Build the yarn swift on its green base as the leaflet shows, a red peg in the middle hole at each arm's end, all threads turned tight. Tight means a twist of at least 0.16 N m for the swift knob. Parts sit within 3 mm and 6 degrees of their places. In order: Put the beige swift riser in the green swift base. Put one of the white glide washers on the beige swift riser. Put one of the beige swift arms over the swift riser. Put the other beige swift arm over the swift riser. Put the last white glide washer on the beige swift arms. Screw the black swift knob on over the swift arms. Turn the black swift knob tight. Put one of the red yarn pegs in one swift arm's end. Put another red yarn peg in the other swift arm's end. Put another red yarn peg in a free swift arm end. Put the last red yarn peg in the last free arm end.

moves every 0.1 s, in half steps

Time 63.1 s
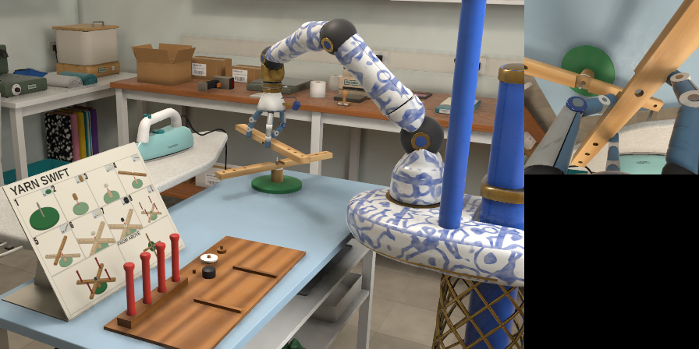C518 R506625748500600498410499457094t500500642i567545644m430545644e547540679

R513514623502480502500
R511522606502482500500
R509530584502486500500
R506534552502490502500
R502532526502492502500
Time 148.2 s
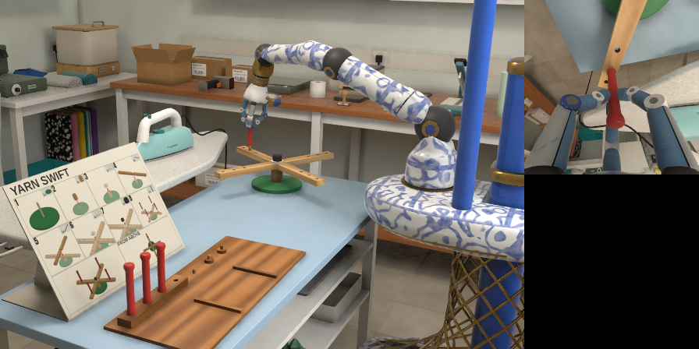C518 R489627800480597510408485464010t500489646i513509646m489507646e554564731

R502512500
R500514500
R500514500
R500514500
R500512498
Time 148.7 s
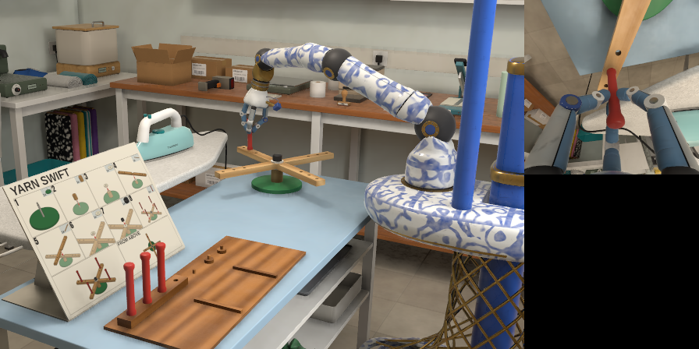C518 R489630800480597510408484464010t500489646i513509646m489507646e553565731

hold
R500502500
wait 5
R502500502t499516491i476485483m516493492
hold
hold
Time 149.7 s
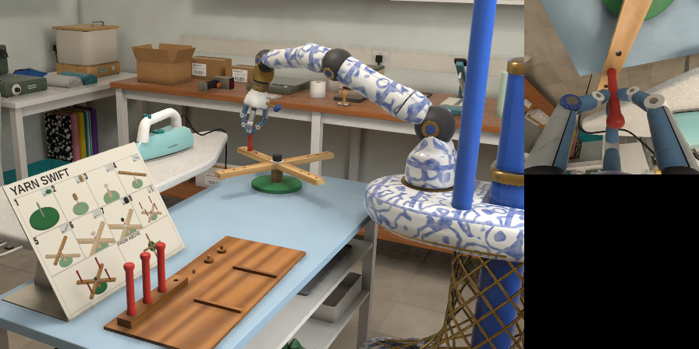C518 R489631800480597510408484464010t500489646i513509646m489507646e553565731

hold
Rt500508496i487492493m508496496
Rt500499500i499500500m501500500
Ri501500500m499500500
Rt500499500i501501500m499501500
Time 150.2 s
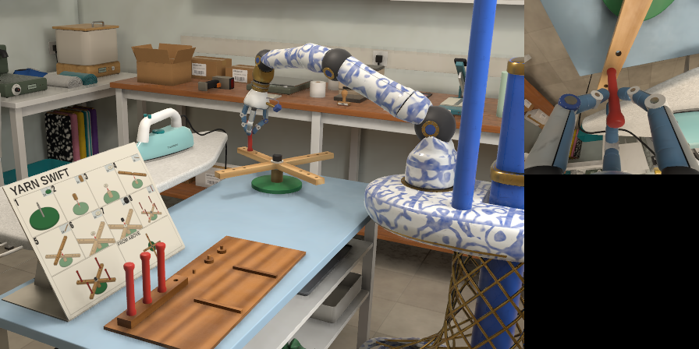C518 R489631800480597510408484464014t500487646i515510647m488507647e553565731

Rt500499499i501501499m498501499
Rt500498499i502501499m498502499
Rt500489500i508503500m492505500
Rt500487501i510505500m490505501
Ri507503501
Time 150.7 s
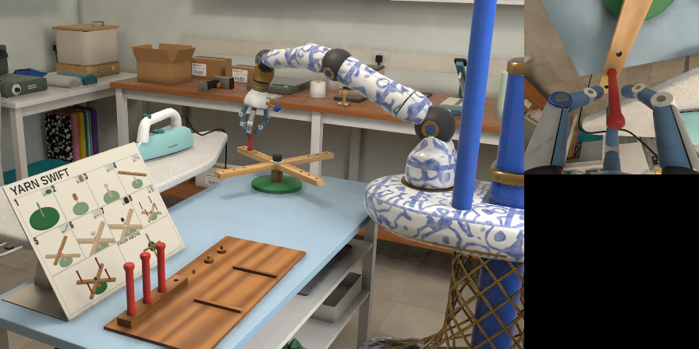C518 R489631800480597510408485464033t500476646i522514646m480512647e553565731

Ri503501500m495502500
Rt500498500
hold
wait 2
R500476500500500502500
R500452500
